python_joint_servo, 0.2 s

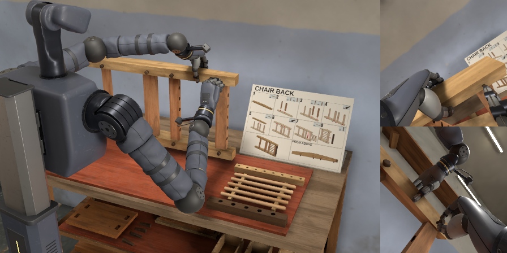R joints 18 30 -23 105 -106 -26 119, 636 -212 362, 100 2 3, -3 18 98, 2, tips 15 35 124, 16 59 126, 7 45 63, -10 43 56, -22 42 51. L joints 99 -5 -87 63 48 -82 80, 672 -111 369, 25 -3 -97, -96 -16 -24, 53, tips 15 -11 124, 21 -79 125, 4 -80 125, -13 -82 122, -27 -86 109. Torso joints 686. Base. Camera -824 -1064 1000, 75 50 -43, 55 -83 -1
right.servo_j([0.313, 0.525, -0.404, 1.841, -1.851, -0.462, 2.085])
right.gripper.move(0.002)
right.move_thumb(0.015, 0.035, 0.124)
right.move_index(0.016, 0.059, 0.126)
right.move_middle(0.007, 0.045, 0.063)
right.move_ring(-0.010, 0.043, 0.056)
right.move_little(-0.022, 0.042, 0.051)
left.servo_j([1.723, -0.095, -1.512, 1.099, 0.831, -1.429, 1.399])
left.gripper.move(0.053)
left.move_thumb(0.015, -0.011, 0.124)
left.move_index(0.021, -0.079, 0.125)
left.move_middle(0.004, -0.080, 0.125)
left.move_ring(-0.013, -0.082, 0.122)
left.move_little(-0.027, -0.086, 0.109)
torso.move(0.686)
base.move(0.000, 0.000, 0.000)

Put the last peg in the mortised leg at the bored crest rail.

right.servo_j([0.312, 0.524, -0.403, 1.841, -1.848, -0.459, 2.082])
right.gripper.move(0.000)
right.move_thumb(0.017, 0.045, 0.121)
right.move_index(0.018, 0.049, 0.123)
right.move_ring(-0.010, 0.043, 0.055)
right.move_little(-0.021, 0.042, 0.051)
left.servo_j([1.725, -0.095, -1.514, 1.107, 0.825, -1.434, 1.410])
left.gripper.move(0.038)
left.move_thumb(0.015, -0.045, 0.116)
left.move_index(0.021, -0.063, 0.122)
left.move_middle(0.004, -0.071, 0.123)
left.move_ring(-0.013, -0.075, 0.121)
left.move_little(-0.027, -0.082, 0.110)
